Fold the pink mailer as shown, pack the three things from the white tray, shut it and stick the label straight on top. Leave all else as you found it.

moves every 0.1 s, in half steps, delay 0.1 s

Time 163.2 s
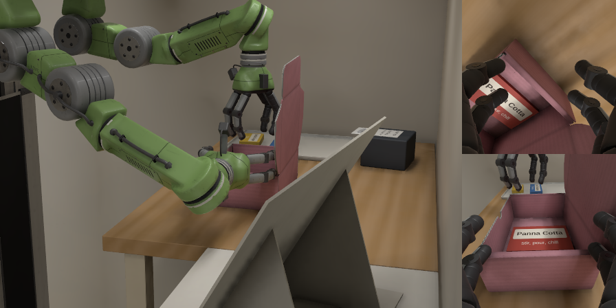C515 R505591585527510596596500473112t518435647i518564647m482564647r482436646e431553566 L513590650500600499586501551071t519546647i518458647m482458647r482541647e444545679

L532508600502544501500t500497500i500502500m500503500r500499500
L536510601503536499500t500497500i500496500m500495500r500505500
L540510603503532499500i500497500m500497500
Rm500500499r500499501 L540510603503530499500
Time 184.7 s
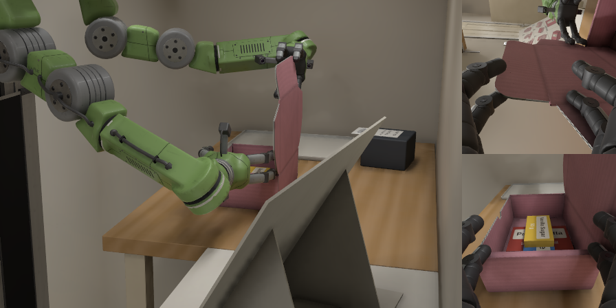C515 R505591585527510596596500473112t518435647i518564647m482564646r482436646e431554566 L530557635482513403502599513066t519541646i518459646m482457647r482540646e465548694

Ri500501499 L484530506492496447500m500503500r500502500
L487534505495496451500m500504500r500504500
L491540505496496458500r500507500
L494544504498498466500m500506500r500508500
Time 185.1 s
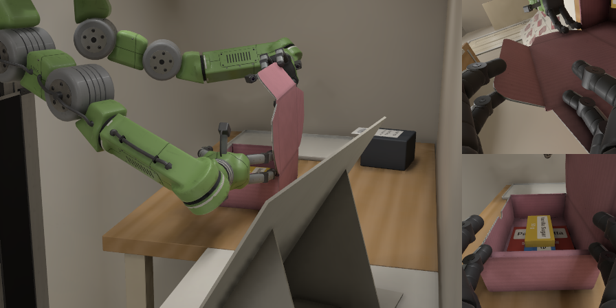C515 R504591585526510596596500474111t518435647i518563647m482565646r482437647e432554566 L526562637490513401537592508066t519541646i518459646m482456646r482535646e456556694

Rm500501500 L497546501500500476500m500507500r500509500
Rr500501500 L498546499501502485500m500509500r500508500
L501544498m500510500r500507500
Ri500501500 L504542497501500503500m500511500
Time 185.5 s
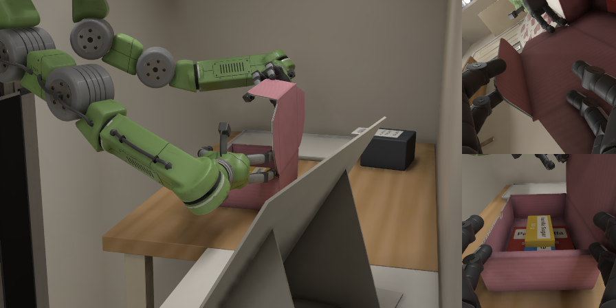C515 R504591585526510596596500474112t518435647i518564646m482565646r482437647e432554566 L525570637494513401554584508066t519541646i518459646m482454646r482541646e453560694

Rm500501500 L504538495502498510500m500511500
Rr500501501 L504532495501498512500m500512499
Rm500501500 L504520497
L502510496503500504500m500511499r500502500
